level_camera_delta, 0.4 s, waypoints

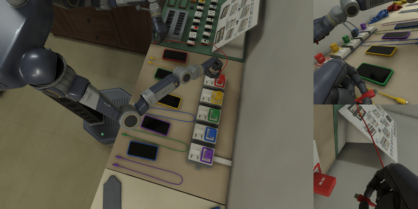R 298 765 465, 88 42 -23, 29 -10 95, 1, tips 19 35 106, 19 57 108, 6 45 62, -10 43 56, -22 42 50. L -34 815 697, -17 91 -38, -51 25 82, 1, tips 19 -34 106, 19 -55 108, 7 -45 62, -10 -43 55, -22 -42 51. Base. Camera 920, -4 93 36, 100 4 0

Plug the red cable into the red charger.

R533532511499500494499t502523484i505479483m500500499r500500499l501500500 L501514499499496499499t501490495i503512492m500500499r500500500l501501500
